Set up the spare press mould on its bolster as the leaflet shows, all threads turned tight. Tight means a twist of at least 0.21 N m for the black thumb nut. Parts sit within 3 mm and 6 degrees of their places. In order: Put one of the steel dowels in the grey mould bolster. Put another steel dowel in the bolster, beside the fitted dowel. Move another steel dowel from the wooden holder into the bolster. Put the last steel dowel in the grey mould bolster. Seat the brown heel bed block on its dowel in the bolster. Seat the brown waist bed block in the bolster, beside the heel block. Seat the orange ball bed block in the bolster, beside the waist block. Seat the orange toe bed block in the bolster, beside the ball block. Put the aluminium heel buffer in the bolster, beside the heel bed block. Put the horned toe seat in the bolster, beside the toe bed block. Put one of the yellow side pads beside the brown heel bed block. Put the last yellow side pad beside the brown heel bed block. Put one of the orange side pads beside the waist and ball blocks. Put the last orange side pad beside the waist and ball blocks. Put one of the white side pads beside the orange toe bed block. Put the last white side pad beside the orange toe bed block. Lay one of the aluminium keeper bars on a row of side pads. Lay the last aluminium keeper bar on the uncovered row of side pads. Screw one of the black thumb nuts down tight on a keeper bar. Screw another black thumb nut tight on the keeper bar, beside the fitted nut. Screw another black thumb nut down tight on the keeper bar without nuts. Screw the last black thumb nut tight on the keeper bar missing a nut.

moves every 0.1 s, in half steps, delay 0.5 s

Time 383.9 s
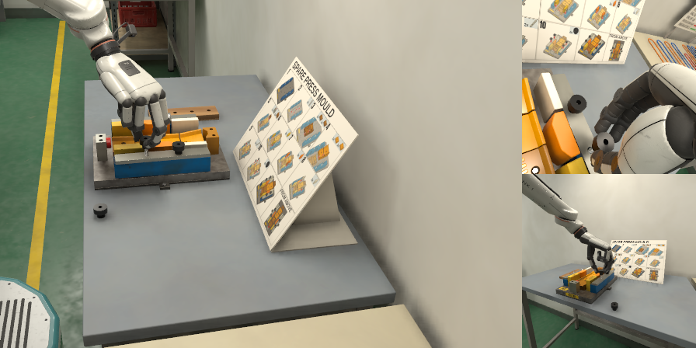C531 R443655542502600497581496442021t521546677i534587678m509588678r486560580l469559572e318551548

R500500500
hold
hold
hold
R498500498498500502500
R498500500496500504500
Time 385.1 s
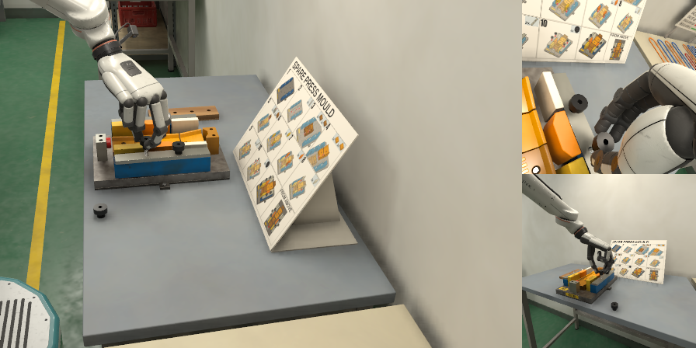C531 R443656542501600496581497442021t521546677i534587678m509588678r486560580l469559572e319551548

hold
hold
hold
R498500498
hold
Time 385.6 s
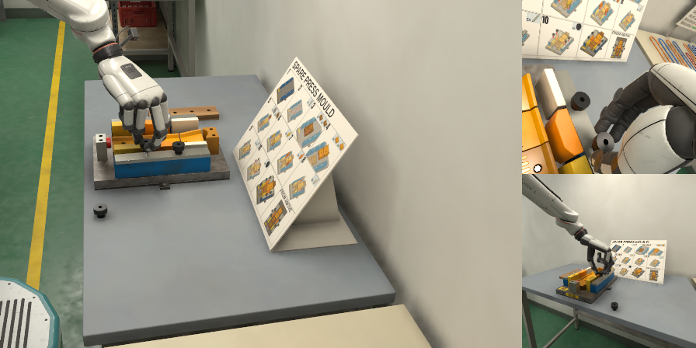C531 R443658543501600496581497442021t521546677i534587678m509588678r486560580l469559572e320551548

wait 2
R498504498502500498500
R498510498504504496500
R498508498502516498500
R498504500500530500500
R500502502500542500500
R500502500500546500500
R500498500500530500500
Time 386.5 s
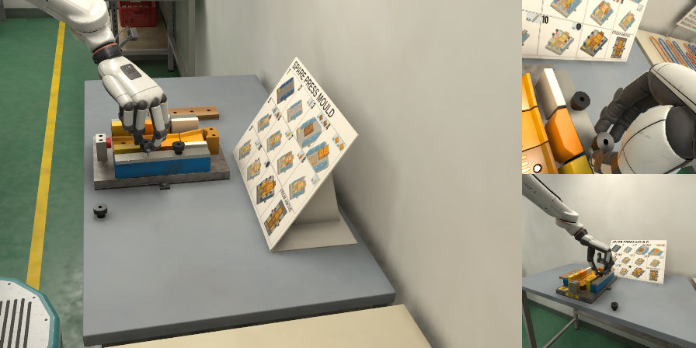C531 R443659542501600497581497442021t521546677i534587678m509588678r486560580l469559572e320551548

hold
R498500498500502502500
hold
hold
R520496493t502511497i499495499m500495498
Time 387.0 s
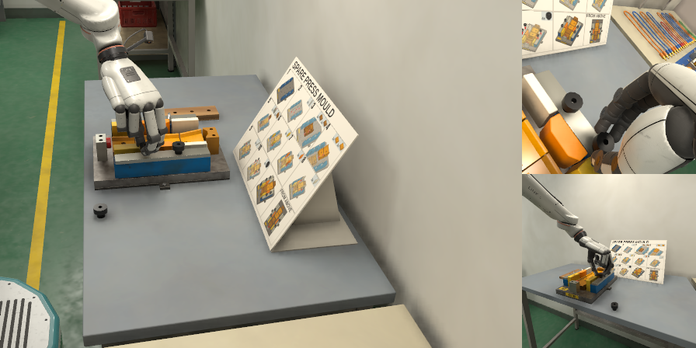C531 R443660543502600498558497419020t521546677i534587677m509588678r486560580l469559572e327552550

R543494487t500504499i499498499m500498499
R548492477t501502500i501503501m500502501
R534496466t500505499i501505501m500505501
R513498459t498504499i501505501m500504501
R497498460t496502499i500504500m500504500
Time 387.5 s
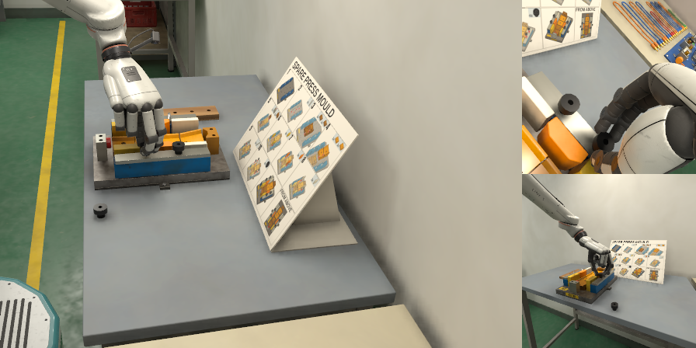C531 R443660543501600498557498418021t521545677i534586677m509588677r486560580l469559572e329553551

R480498465t494500499
R468498474t490499499
R463498489t490496500
R464502506t492493500
R470502522t495491501
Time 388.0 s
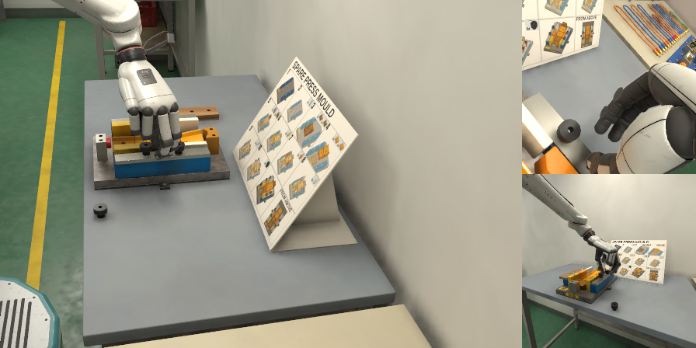C531 R452659537500600498556498417027t527541678i534588678m509590678r486560580l469559572e335555550

R480498533t498491501r501500500l499500500
R498500536t502492502
R514500533t504494502
R527500522t507497501r499500500l501500500
R533498510t509502500
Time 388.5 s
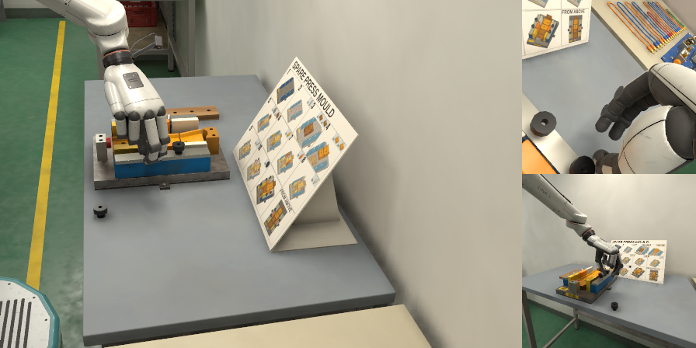C531 R445659533501600498556497417025t517545675i534591678m509592678r486560580l469559572e328552549

R534498494t509506500
R530498478t507510499
R516498465t503513498
R501498462t499514498
R482498465t495511498
